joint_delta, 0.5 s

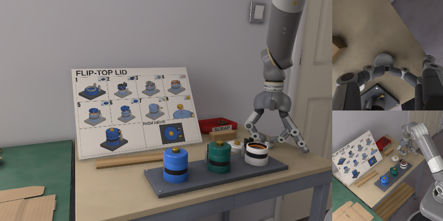R joints 21 48 -22 88 7 56 78, 560 -361 24, 0 0 -100, -81 -59 0, 10, tips 0 -19 158, 30 102 174, 0 14 160, -30 107 171. Torso joints 659. Base. Camera 93 319 303, 84 -50 -22, -51 -86 0

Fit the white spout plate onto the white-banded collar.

R452411479589483500519490t500507496i500506496m500488493r500499500 B500500500
